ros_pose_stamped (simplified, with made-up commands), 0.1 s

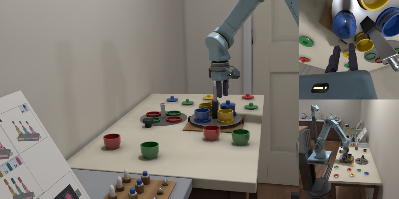R 447 -165 957, 0 0 -100, 58 82 0, 23. Base. Camera 266 1208 1287, 31 -92 -24, -95 -30 -6
pose: {position: {x: 0.4468, y: -0.1650, z: 0.9568}, orientation: {x: -0.302, y: -0.953, z: 0.000, w: 0.002}}
gripper: {position: 0.0227}
base: {forward: 0.0000, left: 0.0000, turn_left: 0.000}

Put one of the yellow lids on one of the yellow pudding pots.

pose: {position: {x: 0.4797, y: -0.1989, z: 0.9482}, orientation: {x: -0.232, y: -0.973, z: 0.000, w: 0.002}}
base: {forward: 0.0000, left: -0.0001, turn_left: 0.000}
